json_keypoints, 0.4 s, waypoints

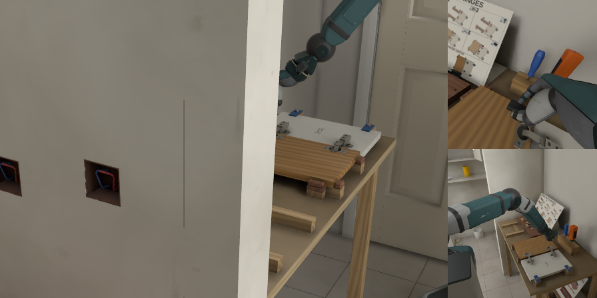R 437 -620 108, 39 1 -92, 2 -100 0, 7, tips 17 31 124, 17 62 126, 7 45 62. Base. Camera 2068 151 825, -80 -43 -41, -48 87 2
{"arm": {"points": [390.1, -621.1, 218.5, 436.9, -606.1, 108.2, 437.5, -633.5, 108.1], "thumb": [17.5, 31.0, 124.1], "index": [17.1, 61.8, 125.5], "middle": [6.7, 45.0, 62.3]}, "base": [0.0, 0.0, 0.000]}

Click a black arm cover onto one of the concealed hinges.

{"arm": {"points": [391.5, -621.0, 218.0, 438.2, -609.8, 107.6, 438.7, -629.8, 107.6], "thumb": [20.1, 52.9, 116.1], "index": [18.6, 41.4, 117.4], "middle": [6.7, 44.5, 62.7]}, "base": [-60.4, 0.0, 0.001]}
